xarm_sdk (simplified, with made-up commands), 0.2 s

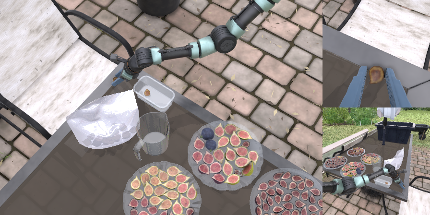R 557 -408 17, 20 -52 -83, -94 -35 0, 32. Camera 1123 333 1442, -35 -32 -88, -60 80 -5
arm.set_servo_cartesian([556.9, -407.8, 17.5, -179.7, -34.2, -69.7])
arm.set_gripper_position(338)

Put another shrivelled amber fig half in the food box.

arm.set_servo_cartesian([556.9, -407.8, 17.6, -179.7, -34.1, -69.7])
arm.set_gripper_position(332)
